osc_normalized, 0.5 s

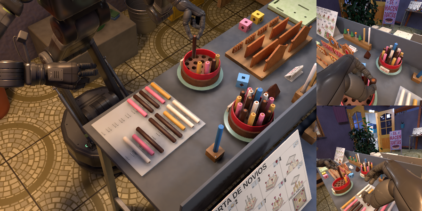R 411 -248 1157, -15 78 -61, 88 39 28, 24, tips 15 27 124, 23 66 126, 7 66 125, -10 40 66, -21 39 60. L 460 187 1055, 49 -40 -77, -63 -77 1, 4, tips 15 -31 124, 16 -56 125, 6 -45 62, -10 -43 56, -21 -39 53. Base. Camera 1104 -602 1932, -45 42 -79, 68 73 0

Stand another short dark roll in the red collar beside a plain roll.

[0.000, 0.000, 0.000, 0.000, 0.000, 0.000, 0.50, 0.000, 0.000, 0.000, 0.000, 0.000, 0.000, 0.000, 0.000, 0.000, 0.000, 0.000, 0.000, 0.000, 0.000, 0.000, 0.008, 0.018, -0.388, -0.054, 0.028, -0.002, 1.00, 0.000, 0.000, 0.000, 0.000, 0.000, 0.000, 0.000, 0.000, 0.000, 0.000, 0.000, 0.000, 0.000, 0.000, 0.000, 0.000, 0.000, 0.000]
